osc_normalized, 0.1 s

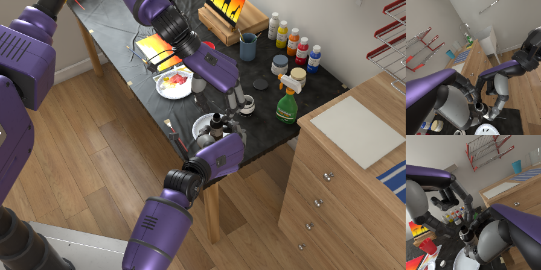R 668 462 203, -33 82 -47, 93 38 0, 39, tips 26 49 217, 41 114 219, 11 115 219, -18 75 98, -39 73 89. L 666 472 288, 0 -1 -100, -99 16 -1, 48, tips 26 -45 218, 42 -119 219, 11 -119 219, -17 -70 115, -38 -70 102. Camera 865 -407 1339, -17 58 -80, 97 22 -5

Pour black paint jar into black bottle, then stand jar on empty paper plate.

[0.000, 0.000, 0.000, 0.000, 0.000, 0.000, 0.72, 0.000, 0.000, 0.000, 0.000, 0.000, 0.000, 0.000, 0.000, 0.000, 0.000, 0.000, 0.000, 0.000, 0.000, 0.000, 0.015, 0.064, 0.032, -0.030, -0.008, 0.042, 0.06, -0.004, 0.053, 0.000, 0.000, -0.048, 0.000, 0.000, -0.054, 0.000, 0.000, 0.000, 0.000, 0.000, 0.000, 0.000]
